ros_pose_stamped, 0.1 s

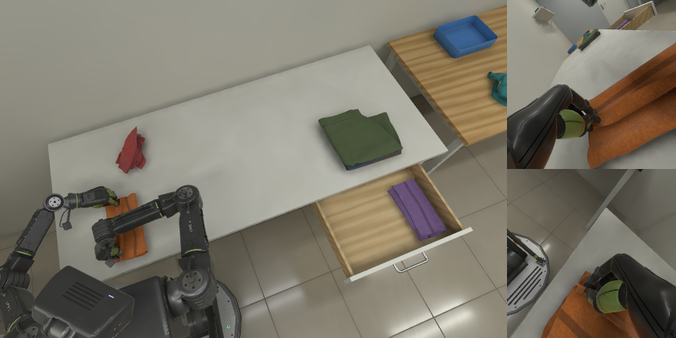R 307 85 837, -1 -30 -95, -5 95 -30, 0, tips 17 45 122, 22 57 126, 2 52 124, -13 48 121, -28 50 110. L 521 72 837, 1 -32 -95, -4 95 -32, 0, tips 14 -60 117, 22 -50 125, 4 -43 121, -12 -47 122, -28 -49 109. Base. Camera -84 -364 2066, 41 -13 -90, -33 -94 -2
right_pose: {position: {x: 0.3066, y: 0.0855, z: 0.8365}, orientation: {x: 0.023, y: -0.988, z: 0.150, w: 0.010}}
right_gripper: {position: 0.0000}
right_thumb: {thumb_x: 0.0170, thumb_y: 0.0453, thumb_z: 0.1217}
right_index: {index_x: 0.0218, index_y: 0.0568, index_z: 0.1263}
right_middle: {middle_x: 0.0022, middle_y: 0.0517, middle_z: 0.1239}
right_ring: {ring_x: -0.0130, ring_y: 0.0483, ring_z: 0.1214}
right_little: {little_x: -0.0278, little_y: 0.0504, little_z: 0.1097}
left_pose: {position: {x: 0.5206, y: 0.0723, z: 0.8373}, orientation: {x: -0.020, y: 0.987, z: -0.162, w: 0.002}}
left_gripper: {position: 0.0000}
left_thumb: {thumb_x: 0.0135, thumb_y: -0.0605, thumb_z: 0.1173}
left_index: {index_x: 0.0223, index_y: -0.0499, index_z: 0.1247}
left_middle: {middle_x: 0.0039, middle_y: -0.0426, middle_z: 0.1207}
left_ring: {ring_x: -0.0122, ring_y: -0.0474, ring_z: 0.1218}
left_little: {little_x: -0.0279, little_y: -0.0487, little_z: 0.1092}
base: {forward: 0.0000, left: 0.0000, turn_left: 0.000}

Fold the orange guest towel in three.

right_pose: {position: {x: 0.3066, y: 0.0855, z: 0.8366}, orientation: {x: 0.023, y: -0.989, z: 0.143, w: 0.009}}
right_thumb: {thumb_x: 0.0204, thumb_y: 0.0769, thumb_z: 0.1022}
right_index: {index_x: 0.0194, index_y: 0.0324, index_z: 0.1147}
right_middle: {middle_x: 0.0042, middle_y: 0.0438, middle_z: 0.1195}
right_ring: {ring_x: -0.0130, ring_y: 0.0492, ring_z: 0.1219}
left_pose: {position: {x: 0.5209, y: 0.0721, z: 0.8373}, orientation: {x: -0.020, y: 0.988, z: -0.156, w: 0.003}}
left_thumb: {thumb_x: 0.0200, thumb_y: -0.0804, thumb_z: 0.1036}
left_index: {index_x: 0.0188, index_y: -0.0303, index_z: 0.1147}
left_middle: {middle_x: 0.0044, middle_y: -0.0409, middle_z: 0.1199}
left_ring: {ring_x: -0.0122, ring_y: -0.0482, ring_z: 0.1218}
left_little: {little_x: -0.0278, little_y: -0.0497, little_z: 0.1092}
